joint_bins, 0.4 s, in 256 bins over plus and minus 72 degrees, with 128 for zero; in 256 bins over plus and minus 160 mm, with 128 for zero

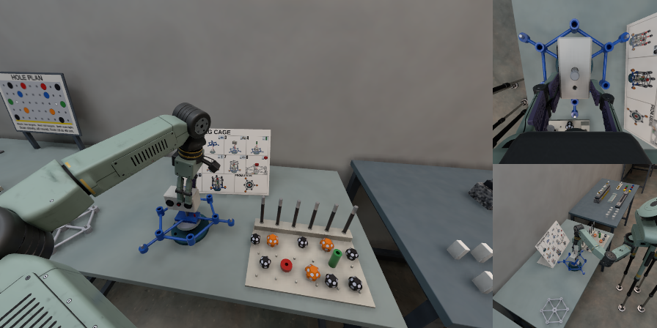R joints -56 107 77 105 81 103 63, 713 49 185, 9 19 -98, 91 -41 1, 52. Torso joints 619. Base. Camera 243 -22 580, 81 -21 -55, -25 -97 0

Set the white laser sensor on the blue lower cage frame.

127 126 136 133 131 120 126 89 128 128 128 128
